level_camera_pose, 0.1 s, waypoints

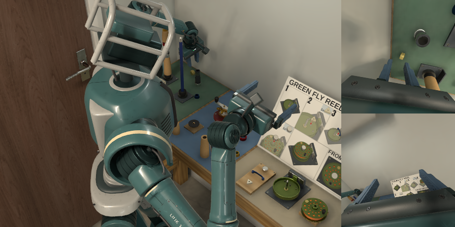R 230 781 962, 67 7 74, 72 14 -68, 110. L 48 1258 1830, 7 96 26, -81 21 -55, 32. Base. Camera 1336, -3 65 76, 100 4 0
R557695491567507574572514432110 L512815707507596526419521445032 B500500500

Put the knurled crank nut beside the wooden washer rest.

L512824708507596526419521446032
